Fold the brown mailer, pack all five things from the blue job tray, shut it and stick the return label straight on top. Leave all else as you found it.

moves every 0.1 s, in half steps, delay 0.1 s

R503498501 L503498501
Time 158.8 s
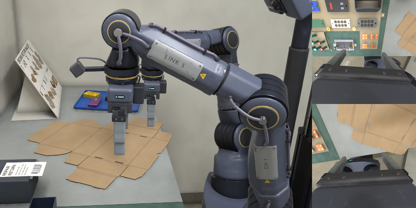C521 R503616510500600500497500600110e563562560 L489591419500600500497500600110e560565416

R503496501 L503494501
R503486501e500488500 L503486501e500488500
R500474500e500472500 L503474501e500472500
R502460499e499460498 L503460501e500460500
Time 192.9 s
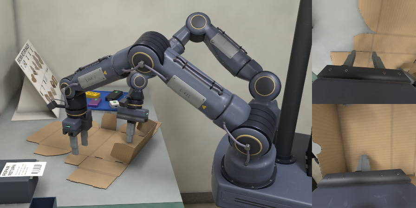C521 R484660554491597475405499533000e545557597 L443652517503600508532492594050e501558477

hold
hold
hold
L503522501
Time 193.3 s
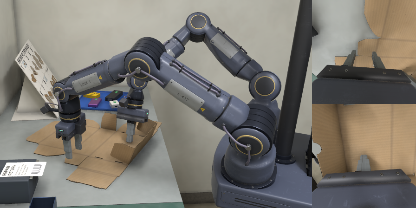C521 R484660554491597476405499533000e545557597 L440653515503600508532492594050e500560476

L503542501
L503544501
L501526502
L502512504
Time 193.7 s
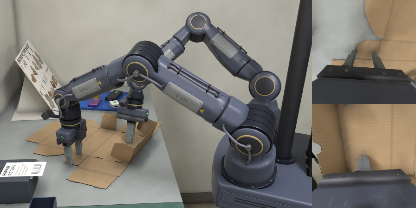C521 R484660554491597476405499533000e545557597 L440660515503600507532492594050e498563477

L503504505
L504504512
L507504517
L507502517
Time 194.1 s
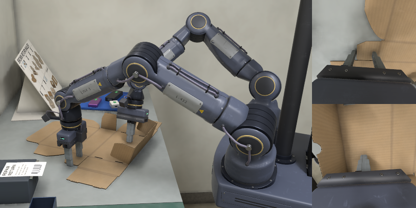C521 R484660554491597476405499533000e545557597 L440661516502600507532493595051e498564478

L506500512
L506490511
L506482511
L506474512
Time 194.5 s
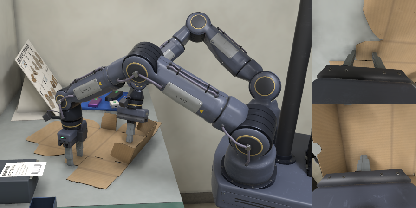C521 R484660554491597476405499533000e545557596 L441661517502600506532494595051e498563479

L507470514
L507468519
L508468520
L510468524e504492500
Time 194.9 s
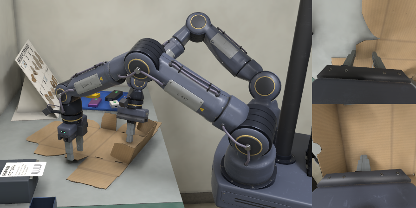C521 R484660554491597476405499533000e545557597 L441655517502600506532493595051e500561478

L508474520
L499500494510500497500
L490524467517500493500
L489540465523498492500
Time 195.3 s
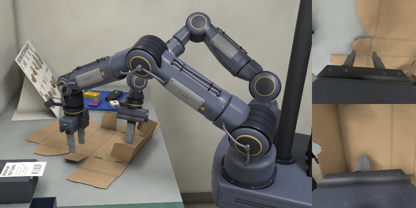C521 R484660554491596475405499533000e545557597 L442651520503600508532491594050e500560477

L498540492528500492500
L506526512521500493500
L507502519513500495500
L508474520508500498500
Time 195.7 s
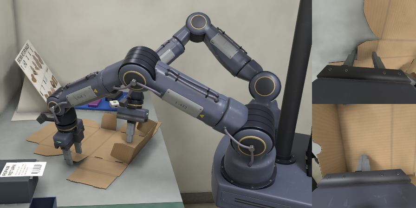C521 R484660554491597476405499533000e545557597 L440659516508597524531475592050e496565468

L508458520508500498500
L512452528
L513456534504500498500
L515460542
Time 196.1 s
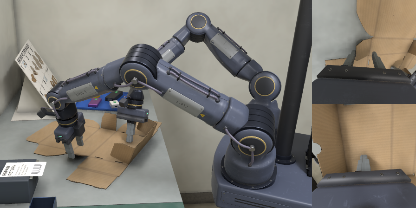C521 R484660554491597476405499533000e545557597 L442652520509595529530470591051e498562468

L517468545
L521480552
L520492555
L521508557
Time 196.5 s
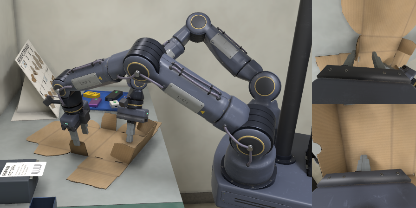C521 R484660554491597476405499533000e545557597 L445645529510595529530469590050e500560472

L519520553
L517532545
L514538536
L511540526
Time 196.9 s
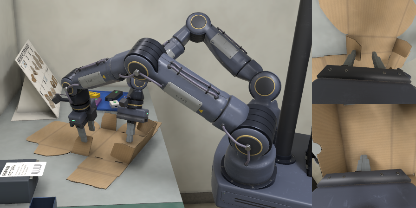C521 R484660554491597475405499533000e545557597 L448649540510595529530469590050e499562479

L507536517
L504526507
L500510500498500501500
L496478488493500504500
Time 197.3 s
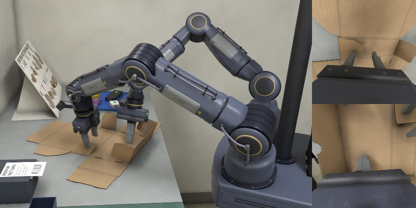C521 R484660554491597475405499533000e545557597 L450656544510595529530469590050e498566482

L490452472485500506484
L472450433475500508500
L454466407469500509460
L437488436473500509500
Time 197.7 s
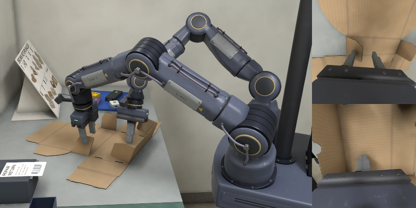C521 R484660554491597475405499533000e545557597 L447650537506598519531480593050e501561483

L429500485477500508500
L430510516480500506470
L454514515487500505500
L483516507
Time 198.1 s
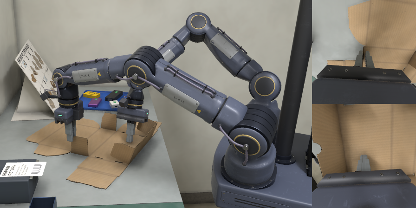C521 R484660554491597475405499533000e545557597 L433649531501600502531498595002e498571491

L500510500
L502506499
hold
hold
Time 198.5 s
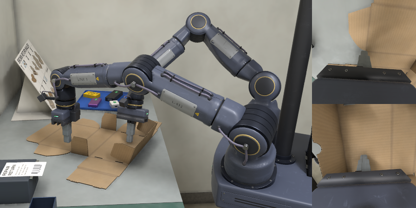C521 R484660554491597475405499533000e545557597 L431651531500600500531500595000e497576493

L504500498
L507498496
L515496494
L523492492
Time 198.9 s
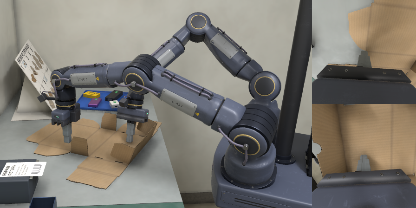C521 R484660554491597475405499533000e545557597 L431651531500600500531500595000e497575493

L529482491502502504500
L535474493503502505500
L544472493503500510500
L552474491503500510500
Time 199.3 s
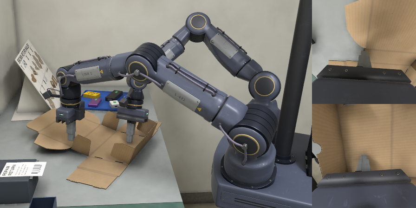C521 R484660554491597475405500533000e545557597 L436647530496600501532500595000e501564489

L558478490503500510500
L560486489505500509500
L561496487506500511500
L560504485505500513500
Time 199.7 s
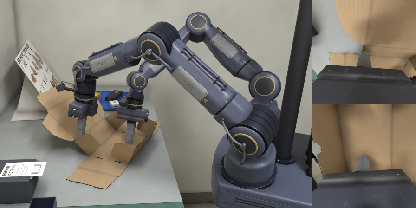C521 R484660554491597475405499533000e545557597 L445642528486599504532500595000e509549484

L558514486505500513500
L552520487506500511500
L542524489504500507500
R507516501503500496500 L534526491502500504500
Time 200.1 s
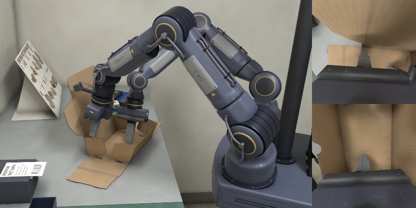C521 R484660554491597476405499533000e545557597 L455642526476597508532500595000e518539480

R512484514520502490500 L522530495501500502500e498502501
R522446529536508483500 L510532497
R528408528536528486500 L504528498
R540404520524548490500
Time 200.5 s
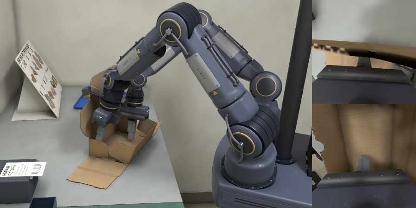C521 R486656557496599488406500535000e546552590 L460644524473596509531500595000e520538479

R549412513512562494500
R556428512504570495500 L504526500
R558456524501576497500
R556486538501576497500
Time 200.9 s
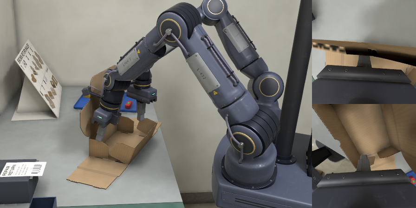C521 R495638560499600500428499569000e557538584 L460645524473596509531500595000e520538479

R543516539499576498500
R523534531500572500500
R498534522500552500500
R476524515500532500500
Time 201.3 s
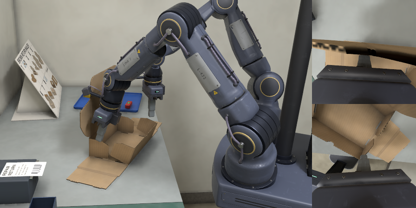C521 R504639567500600500473500596000e564533584 L460645524472596509531500595000e520538479

R464520512500522500500
R464520510500518500500
R478514505499514498500
R493504504499514498500
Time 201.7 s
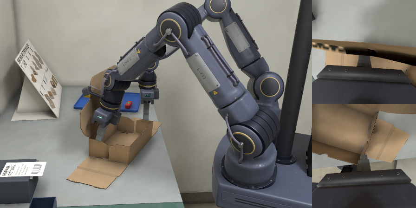C521 R498644570499600500493500600000e558537583 L460645524473596509531500595000e520538479

R507482526500522500500
R513462556501532502500
R520468591500536500500
R522494615500532500500
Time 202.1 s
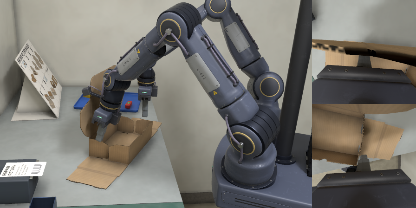C521 R498641576500600500509500600000e560536584 L460645524473596509531500595000e520538479

R515528621500524500500
R507552613500518500500
R502570607502514499500
R498574600502510499500
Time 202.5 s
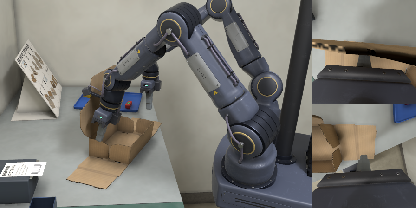C521 R501644599500600499528501596000e562538592 L460645524473596509531500595000e520538479

R499548559
R500520522
R499500498501500502500
hold
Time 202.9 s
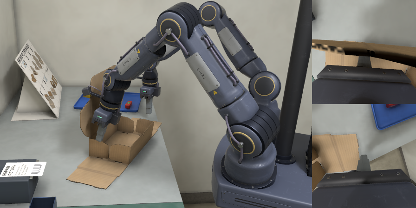C521 R501655613500600500532500595000e558545599 L460645524473596509531500595000e520538479

R499502498
R501520497
R503538496
R502540495
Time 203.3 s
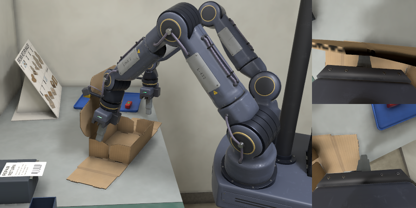C521 R500656613500600500532500595000e557546599 L460645524473596509531500595000e520538479

R499528494
R495514487
R494508480
R493504479
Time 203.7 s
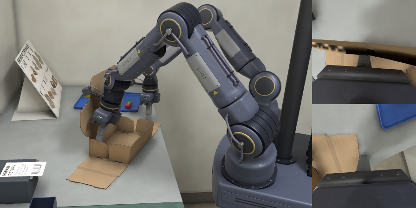C521 R501662612500600501532499595000e555548599 L460645524472596509531500595000e520538480

R495500482
R496490488
R497478490
R496470488
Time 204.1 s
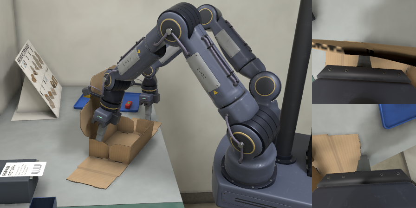C521 R500661611500600501532499595000e554548598 L460645524473596508531501595000e520538480

R495466487
R493464481
R492460477
R490462472
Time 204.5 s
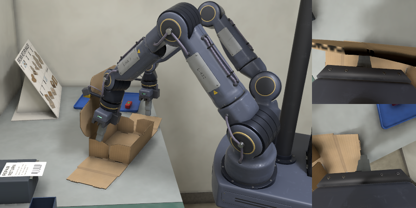C521 R500655610501600501532499595000e557545597 L460645524473596509531501595000e520538479

R490464467
R487468462
R485476458
R482484448
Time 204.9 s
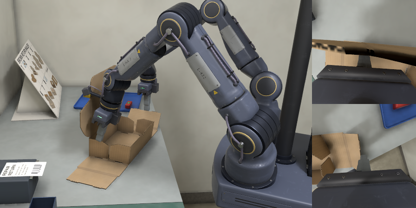C521 R498648605500600501532499595000e559541594 L460645524472596509531500595000e520538479

R483492450495500503500
R499498494483500507500
R517500545472500510500
R526512572464500512500
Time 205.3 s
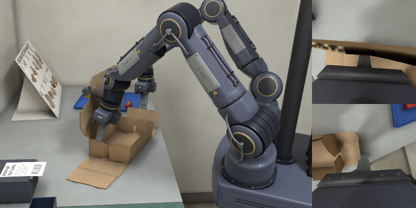C521 R496645598499600496532504595000e559540593 L460645524473596509532500595000e520538479

R523530567462500513500
R517552545464500512500
R507564519468500512500
R499554498473500509500
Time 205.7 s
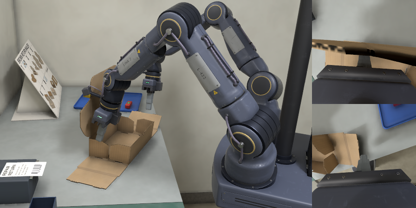C521 R500651611490595471531530590000e566548610 L460645524473596509531500595000e520538479

R494534485480500508500
R488512464485500506500
R484502447488500504500
R479498439492500502500
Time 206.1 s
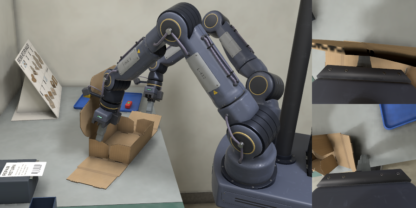C521 R499659609485589456529546584000e565557617 L460645525473596509531500595000e520538479

R480494440
R482486444496500502500 L502520499
R486482451 L498514501
R494462480502500499500 L498506501
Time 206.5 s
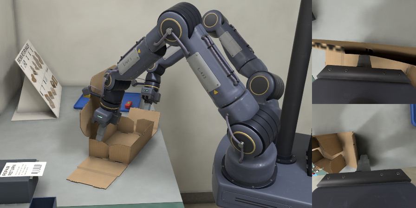C521 R496658598484586452528550582000e563556615 L460645525473596509531501595000e520538480

R497446486505500497500 L496502500
R495440482510500497500
R493436474514500497500 L497506499
R489442461518500495500
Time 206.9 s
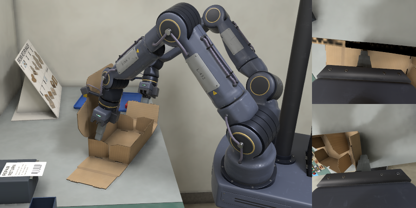C521 R494648595485588455529547583000e565549611 L459644524474596508531500595000e520538479

R484450447520500492500
R478462437522500491500
R477470431527500491500e474478437
R476484429529500491500
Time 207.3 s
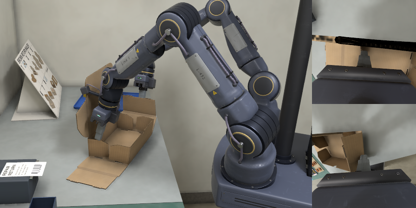C521 R491638585489594468531534589000e564541599 L459643525474596509532500595000e520538479

R478494432529500491500
R483504450525500492500
R490510467523500492500
R493512479521500493500
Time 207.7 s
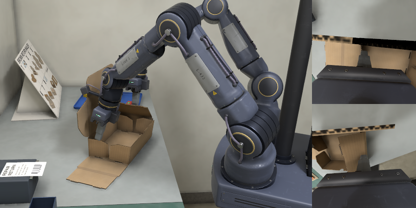C521 R487636573496599487532513594000e557539586 L459644525474596509532500595000e520538479

R496510484519500493530
R499500494
R504490503504500498540
R505486509501500502540
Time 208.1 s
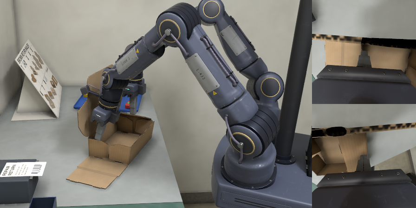C521 R486638570501600500533500595007e553539578 L459644525474596509532500595000e520538479

R505492509498500501533
R502506504498500501500
R500518496
R499518494
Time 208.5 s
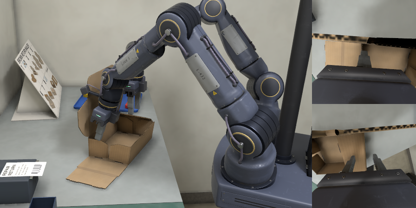C521 R487636571500600500533500595055e554539579 L459644525474596509532500595000e520538479

hold
hold
hold
R503516494503500505500
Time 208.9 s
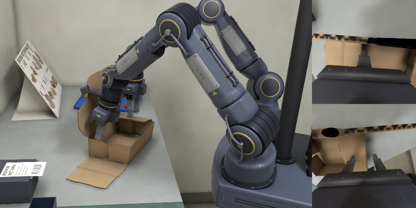C521 R486639571500600500533500595055e553539579 L459644525474596509532500595000e520538479

R506530486506500511497
R511540483507500519500
R515540485508500525494
R520540490509500527500
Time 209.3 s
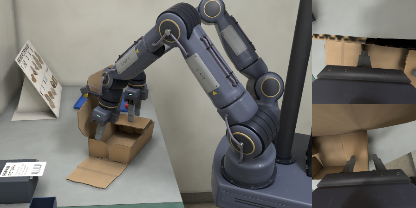C521 R487644569492600502533500594052e554538577 L459644525474596509532500595000e520538479

R520540492512500528500
R521540493512500528500
R521536493509500527500
R520530499508500523500
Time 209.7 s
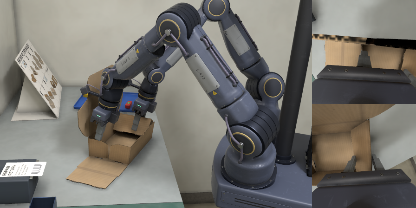C521 R490652567473596510533500594049e556535569 L459644525474596509532500595000e520538479

R515518503507500517492
R514510509
R510504511501500502475
R510502515
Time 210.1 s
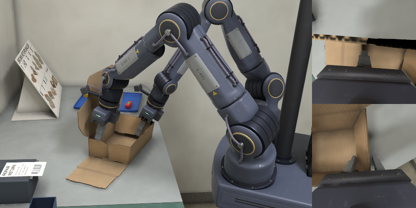C521 R493656567461591513533501594045e556535556 L459644525474596509532500595000e520538479

R507500514502500499490
R507500510502500499490
R506498508502500499490
R504498503501500497490
